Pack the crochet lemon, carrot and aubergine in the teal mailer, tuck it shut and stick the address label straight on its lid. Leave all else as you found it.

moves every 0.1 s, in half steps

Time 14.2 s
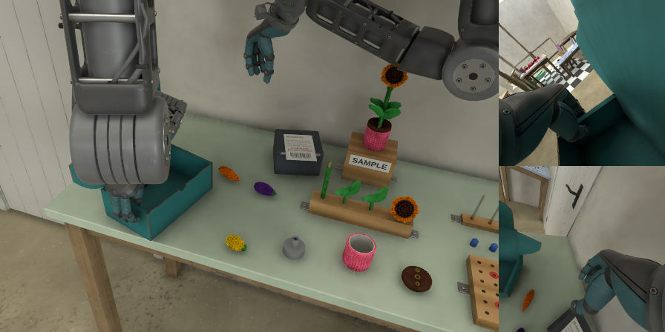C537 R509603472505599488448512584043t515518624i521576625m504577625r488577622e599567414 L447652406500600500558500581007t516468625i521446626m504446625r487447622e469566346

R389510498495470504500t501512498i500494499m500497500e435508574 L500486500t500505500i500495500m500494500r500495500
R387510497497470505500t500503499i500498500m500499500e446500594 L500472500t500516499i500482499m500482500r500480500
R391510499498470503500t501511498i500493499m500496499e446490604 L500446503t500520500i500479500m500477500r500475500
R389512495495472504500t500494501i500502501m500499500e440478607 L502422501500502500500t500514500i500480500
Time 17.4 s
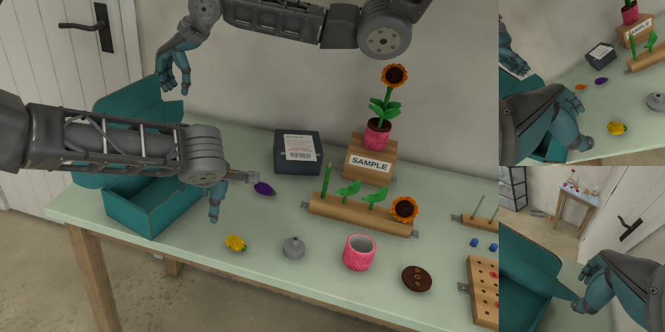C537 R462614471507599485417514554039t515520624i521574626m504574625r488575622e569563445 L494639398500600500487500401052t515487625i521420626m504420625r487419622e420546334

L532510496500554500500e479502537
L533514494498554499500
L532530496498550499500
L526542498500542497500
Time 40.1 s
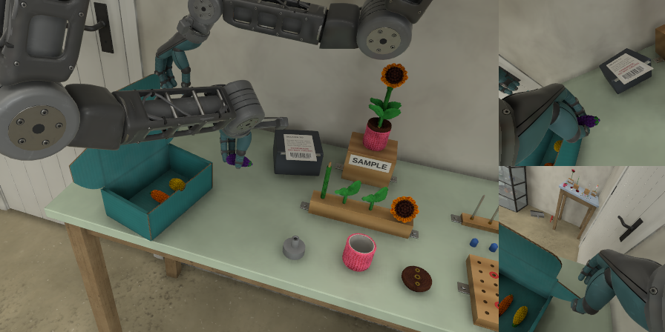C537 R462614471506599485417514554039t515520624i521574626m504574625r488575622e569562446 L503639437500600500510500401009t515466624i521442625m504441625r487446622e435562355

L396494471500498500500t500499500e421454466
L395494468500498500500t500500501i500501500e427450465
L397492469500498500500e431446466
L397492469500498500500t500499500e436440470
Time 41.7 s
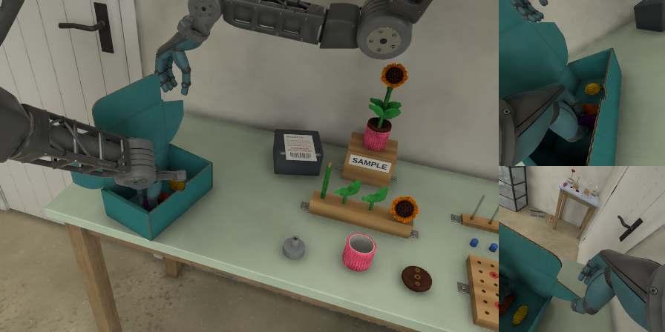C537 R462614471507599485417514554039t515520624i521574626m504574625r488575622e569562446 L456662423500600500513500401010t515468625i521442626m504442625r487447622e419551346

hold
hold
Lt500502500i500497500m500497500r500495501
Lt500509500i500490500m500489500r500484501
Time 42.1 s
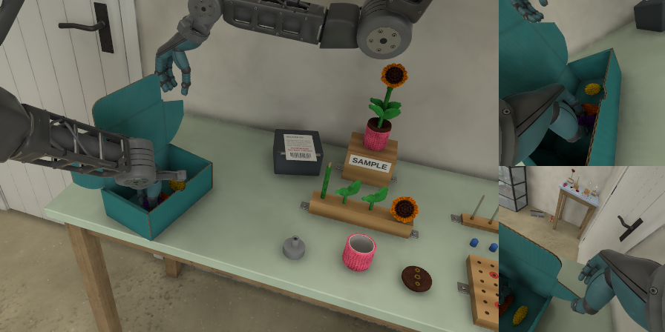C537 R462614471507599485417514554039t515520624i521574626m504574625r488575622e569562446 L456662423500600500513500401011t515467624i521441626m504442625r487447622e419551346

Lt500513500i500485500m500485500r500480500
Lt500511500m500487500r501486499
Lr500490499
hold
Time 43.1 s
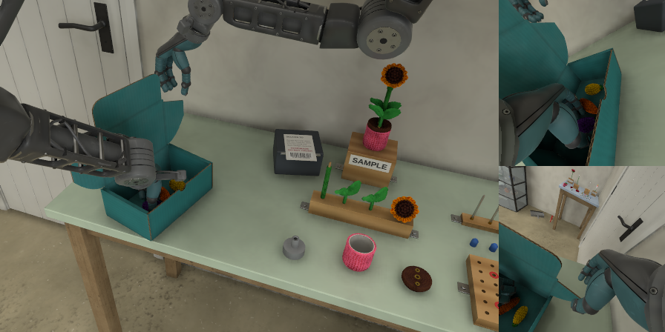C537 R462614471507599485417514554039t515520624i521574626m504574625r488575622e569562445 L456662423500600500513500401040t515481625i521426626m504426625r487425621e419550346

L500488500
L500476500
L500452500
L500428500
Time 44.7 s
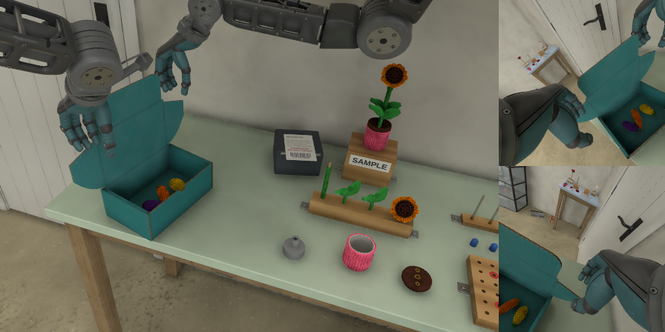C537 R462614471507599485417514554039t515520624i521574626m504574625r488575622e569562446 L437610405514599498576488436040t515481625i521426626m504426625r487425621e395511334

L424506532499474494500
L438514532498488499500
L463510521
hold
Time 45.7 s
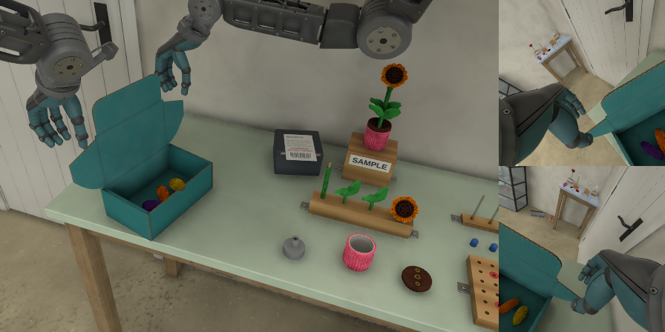C537 R462614471507599485417514554039t515520624i521574626m504574625r488575622e569562446 L424612411516599500583486447040t515481625i521426626m504426625r487425621e394509336

hold
hold
hold
R500508497498500496500t500505500i500494500m500495500r500495500 L502514501500500497500t500493500i500507500m500505500r500505500
R496516495496500495500 L502526501496500495500
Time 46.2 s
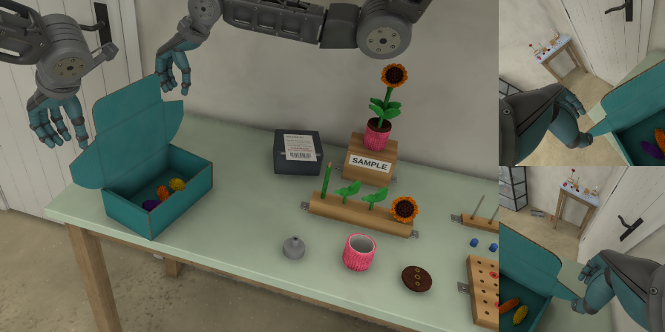C537 R462614471508599485417515554037t515521624i521573626m504573625r488574622e568562446 L424613411517599499583485447038t515480625i521428626m504426625r487426621e394509336

R497524493498500496500i500494500r500495500 L503532500496500495500i500507500m500505500r500505500
R501530496500500497500t500504500i500494500m500495500r500495500 L506534499t500495500i500508500m500505500r500505500
R503536492t500504500i500494500r500495500 L508538499t500495500i500507500m500505500r500505500
R503536492i500494500m500496500r500495500 L506538499t500495500i500508499m500505500r500505500e509528504
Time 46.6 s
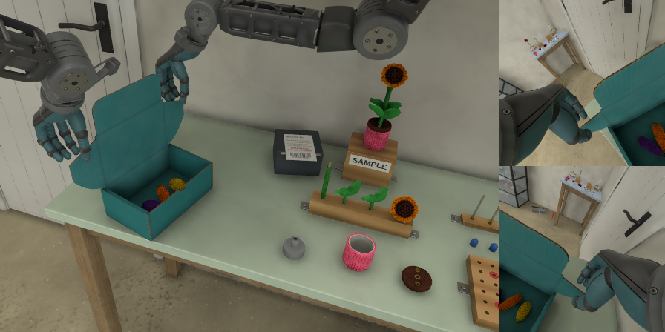C537 R462620469510598483417517553024t516526624i521564626m504567625r488567622e567563444 L425620411519598498583483447021t515472625i521438626m504433625r487433621e397516335

R502522497t499504500i500494500m500495500r500495500 L503524500t500495500i500508499m500505500r500505500
R500506500t499504500i500494500r500495500 Lt500495500i500507500m500505500r500505500
Rt500504500i500494499m500495500r500495500 Lt500495500i500505500m500506500r500505500
Rt500504500i500493499m500495500r500495500 Lt500495500i500505500m500506500r500505500
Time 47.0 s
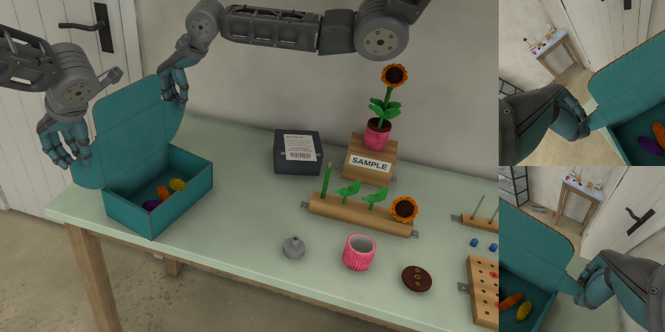C537 R462623469510598483417517553014t515531624i521557626m504562625r488561622e567563444 L426623411519598498583483447008t515466625i521446626m504440626r487439622e397518336

Rt500505500i500494500m500495500r500494500 Lt500495500m500506500r500505500
Rt500505500m500495500r500494500 Lt499495500m500506500r500505500
Rt500505500i500496500m500495500r500494500 Lt499499499m500506499r500505500
Rt500505500m500495500r500495500 L501500498500498500500t500495498i500505498m501501499r500509500
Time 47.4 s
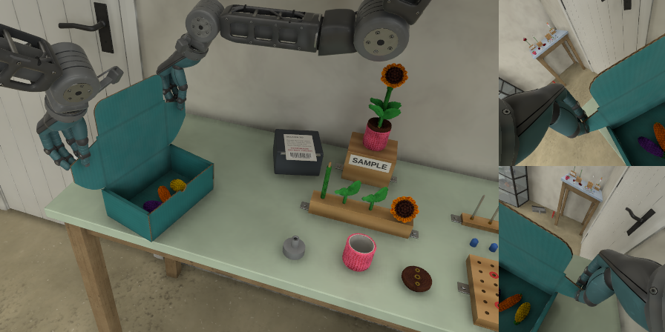C537 R463623469510598484417517553003t515536625i521552626m504556625r488554622e567563444 L426623411519598498583483447001t515463625i521447626m503447626r487445622e397518336

R502500501497506500500t500500499i500498499m500495500 L504500498501490498500t501489496i499508497m501501498
R505500503496516502500t500506498i499495498m500500499r500495500 L508500499504478498500t502483494i499510496m501501498
R511502505495534507500t501512496i499492497m500500499r500498499 L518500498510458497500t502482493i499510496m500502498r501503499
R515500506492548511500t502518494i499490496m500499498r500497499 L528500498514442498500m500502499r501504498
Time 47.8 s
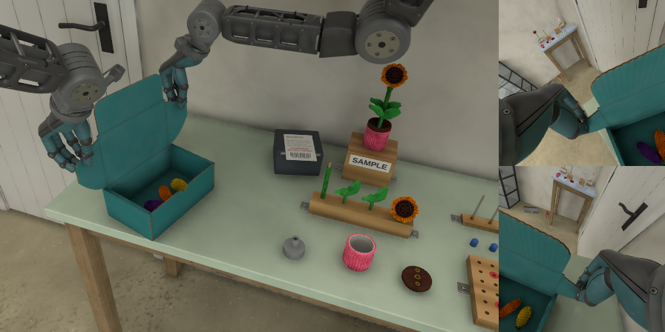C537 R463623469507598481422517560001t515536624i521551625m504552625r487551623e568564441 L427623411520598502588483457000t515463624i521449626m504448624r487450623e399521335

R518500503490554515500r501496498 L536502498517432500500t502483494
R516502502491554516500t502517494m500498499r501496498e522516452 L539502503520430502500m500501500
R514502498493552520500e529512466 L541502507524434504500
R513502495494548523500i499492497e532510469 L544502511525438506500
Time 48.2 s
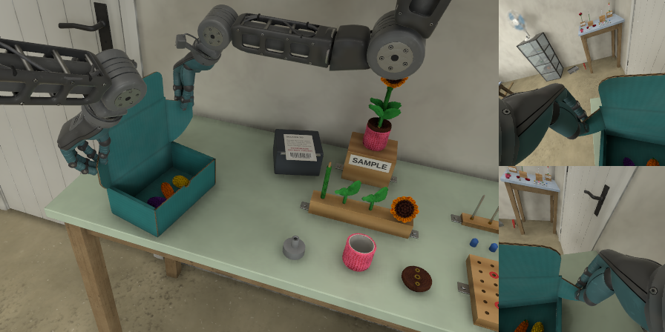C537 R466623470485596476452514587000t515537624i521550625m504552624r487551622e573567432 L435623411512596526599486507000t516462624i522449626m504448624r487450622e409535333

R512502494493540524500e528508464 L545502517524446507500
R507502490496532524500e526506470 L542502520522454511500e583572500
R504502491499522522500i499489496r501498499e529504484 L540502526518464513500i498513495r501502499e594570498
R504504488501514520500e526502484 L541504529516470512500e599564501
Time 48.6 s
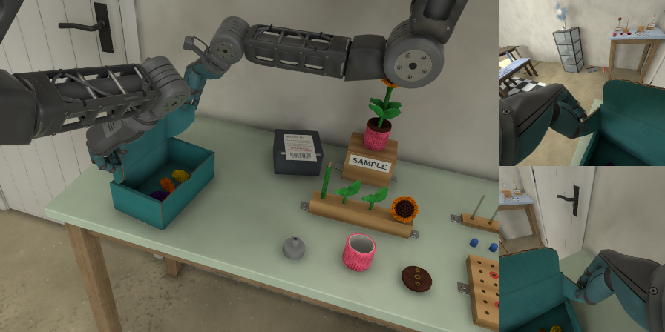C537 R467624469466591479471511595000t515538624i520552626m504552624r488549621e579568427 L442624415495591540593489536000t517461624i522447626m504448624r487452621e426550332

R503506485500508517500t501514495i500486495e521502481 L540506530514478512500t500486495i498513495m500501500e595554508
R502508484501502516500 L540508530509484511500e591546513
R505510486504498515500 L540510530508488513500t497488496e587538515
R510512490506496516500t497514495i498487495m500499500 L540514526508490516500e583530517
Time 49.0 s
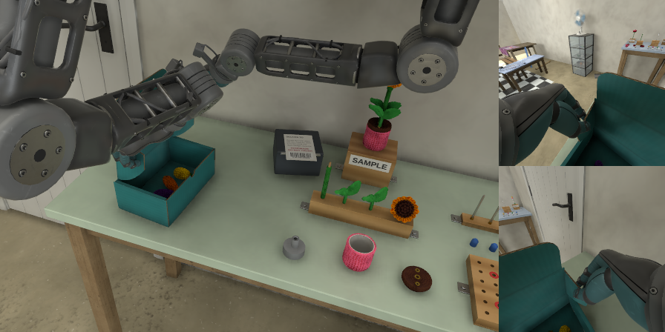C537 R468625468454587482475507597000t518538624i522553627m504551623r488549621e584569423 L449625420480587545586493550000t520461624i521443627m504449624r488453621e446559334

R514518490506492519500 L543520518509494519500e580524515
R519520494508490520500 L544524514509498519500t494488496i499518494e576518514
R524526497508490520500 L545528512507500517500e570514515
R524528497509488519500 L542530510505502518500t493488495e554512521
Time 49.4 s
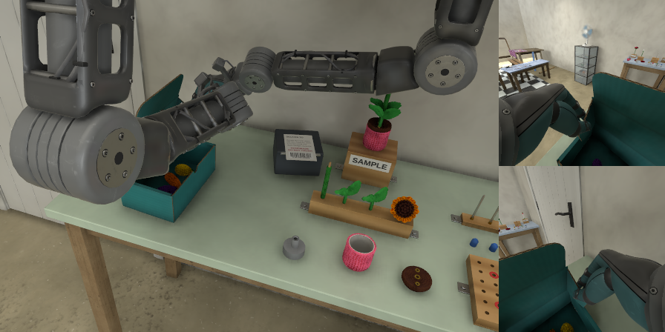C537 R473629468442580485471497596000t518536625i520553626m504550623r488549621e591568421 L457628423464580548583504556001t520461625i521442628m504449624r488453621e462563336

R522532496508490516500t496517494 L535534505503506517500
R522534493508492513500 L530536502502506514500
R519536491508494510500 L523538499500506510500
R517538493507494507500 L520538499499508509500t492487495
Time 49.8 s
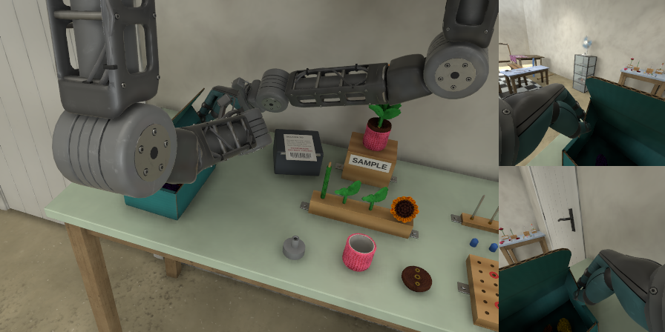C537 R478635468435575488468488594001t517535625i520552626m504550623r488549621e594568416 L463635422455575549582513556001t519462625i521443627m504449624r488453621e469565341

R513538492508494506500 L514536500499506509500e541500507
R512534494507494505500 L513534499498506506500e570494498
R507524493 L510524500e552492495
Rt495519493i500489496
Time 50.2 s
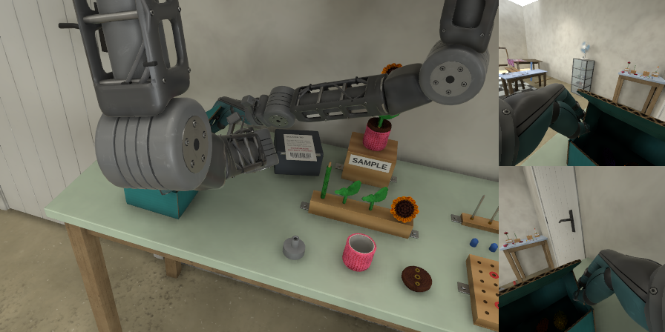C537 R480641468432572489467483593002t517534626i521552626m504550623r488549621e591568412 L465641421452572549582518554001t517463625i521444627m504449624r488453621e479564342

R497504493501498498500 L501504506
R497502493
hold
hold
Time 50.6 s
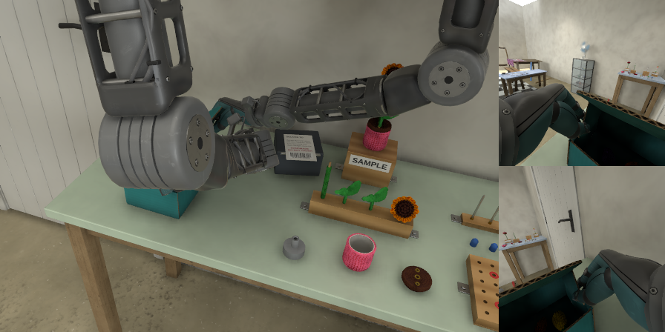C537 R480641468432572490468482593002t517533626i522552626m504550623r488549621e590568411 L465641421452572549582518554001t517463625i521444627m504449624r488453621e479564341

Rt495517494i499492497 Lt495488496i500514495
Rt498507498i499497499 Lt498495498i500506498
Rt500499500i500501500m500501500r500501500 Lt500501500i500499500m500499500r500499500
R497502493t500497500i500503501m500503500r500503500 L501502506t500503500i499498500m500497500r500497500
Rt499496500i500505501m500505500r500505500 Lt499505500i499496500m500495500r500495500
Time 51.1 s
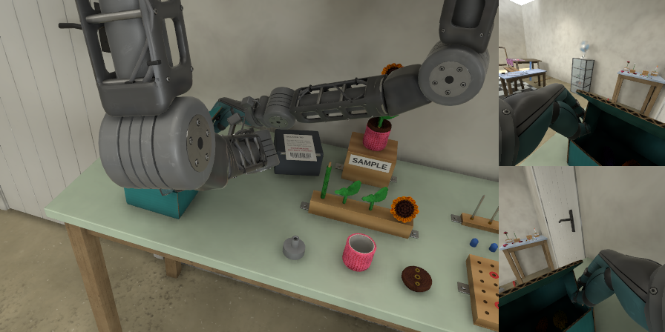C537 R480641468432572490467482593007t519530626i521553627m504552623r488550621e590568411 L465641421453573550583517553006t517465625i521441628m504447624r488451621e479564341

Rt498490498i500515499m500514501r500511500 Lt498514499i499485499m500485501r500479502
Rt497492498i500514497 Lt498523499i499476497m500479501r500475501
Rt498498499i500517496m500510501r500510501 Lt499526500i500466494m500475502r500472501
Rt498503500i500508499m500504501r499508501 Lt499517500i501481497m500481501
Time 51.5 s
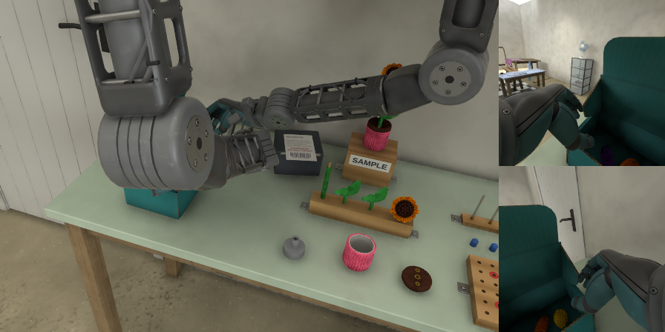C537 R480641467432573489466482593028t516523624i521567624m504564624r488561621e590568411 L465641421453573550583517553048t515485625i520418625m504427625r488427622e479564342

Ri500500501r499506501 Li501494500m500486500r500486500
Ri500495501 Li501504502r500492499
Lm500496500
hold
hold
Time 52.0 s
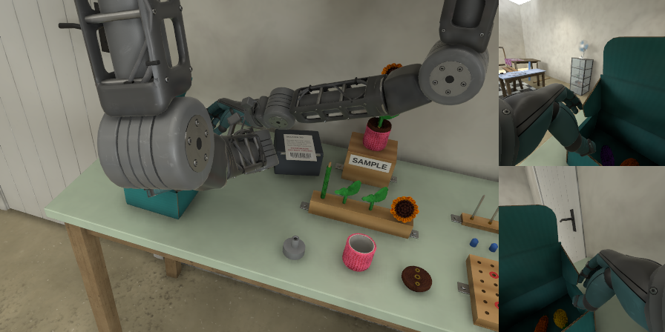C537 R480641467432573489466482592025t515527625i521567625m504566625r487566622e591568412 L465641421453573550583517553066t515494625i521412625m504413625r488413621e479564341

R500498500 L501500498
hold
R503498500 L501498498
R513492499 L510490492
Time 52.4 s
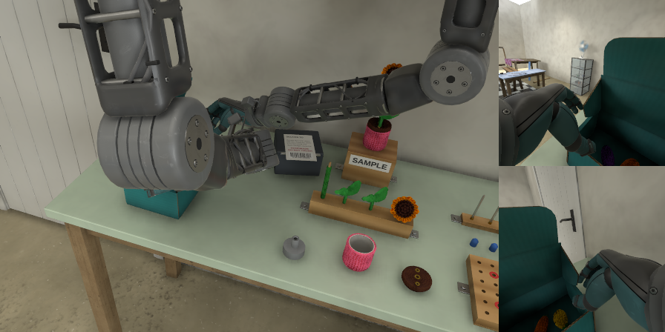C537 R480641467432573489466482592025t515527625i521567625m504566625r487566622e591568412 L465641421453573550583517553066t515494625i521412625m504413625r488413621e479564341

R526480498 L522480486
R539472508 L525472468
R542464524 L517464455
R533446530497498490500 L487458449499502494500
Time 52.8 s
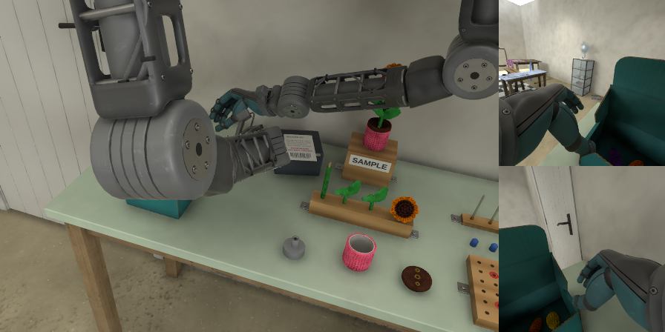C537 R488634471433573489466483593025t515527625i521567625m504566625r487566622e601566415 L469634414454573550583517553066t515494625i521412625m504413625r488413621e480561334

R525430520492494477500 L459450457500506483500
R513418492488492462500 L430448478497512469500
R502416455485488448500e519466611 L410448503494518457500
R494416435484482440500 L397446518492522453500e389458449
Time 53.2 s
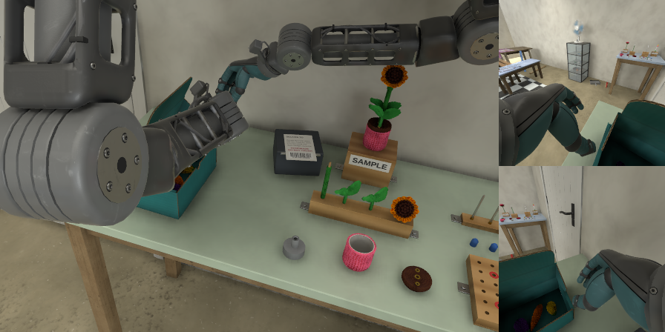C537 R492617466459589478458503591024t515527625i521567625m504566625r487567622e612560437 L454624410479584550590496544066t515494625i521412625m504413625r488413621e466553318

R492416435486478436500 L397446525490524451500e380456465
R483426441487474439500 L406450526490526451500e404458476
R472438449489472443500 L411454525489528453500e436468487
R462448454490470444500 L424466532485532452500e455492508
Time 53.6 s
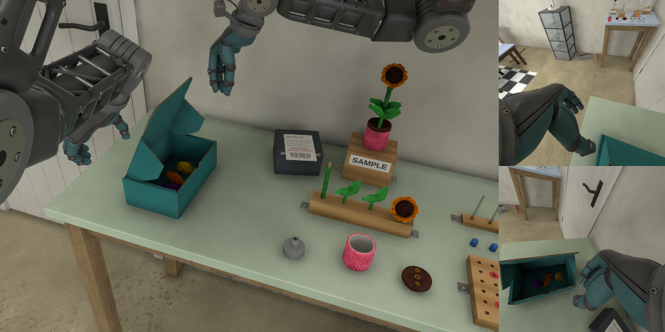C537 R491604455499595468450527582024t515527625i521567625m504566625r487567622e596560450 L437615414514588545591471529066t515494625i521412625m504413625r488413621e445545312

R449454457493468444500 L436482546484536450500e444512541
R438458459493464444500e334476535 L461504563482538449500e427528576
R434460458493460444500e331446545 L492530577482538453500e429540604
R445474464494462449500e355434540 L516548585482538456500
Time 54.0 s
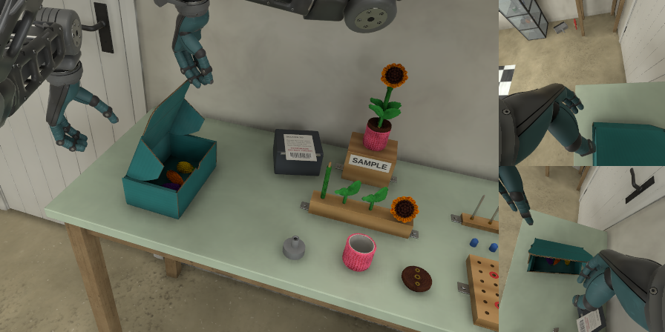C537 R480594445551581472447555565024t515527625i521567625m504566625r487567622e562554459 L431617429558578521579439509066t515494625i521412625m504413625r488412621e432550327

R459498471495470462500e390442521 L527556583483538459500
R475510480497480476500e433464504 L530556580483538461500
R489506492e471484499 L530556582484538464500
L528554581485536465500
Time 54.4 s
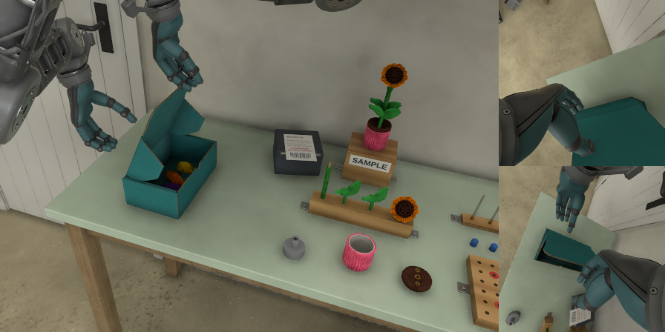C537 R476594442566572478449564558024t515527625i521567625m504566625r487567622e546546461 L438628445580559492559419498066t515494625i521412625m504413625r488412621e427558355

L527550573487534469500
L525548562488530475500
L527548541491522481500
L528546520495514489500
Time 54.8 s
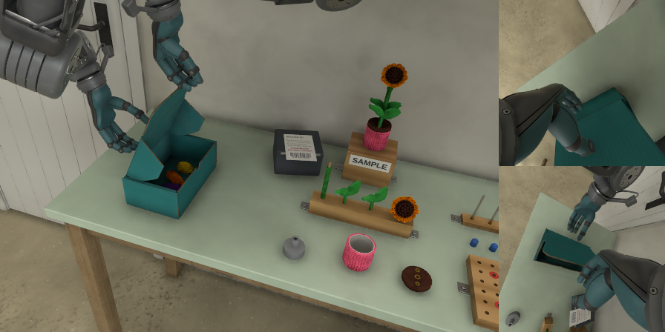C537 R476595442565572477449564558024t515527625i521567625m504566625r487567622e546546461 L444637456586543472543410494066t515494625i521412625m504413625r488412621e431559384

L518532503
L506512499499502502500
hold
R500500500
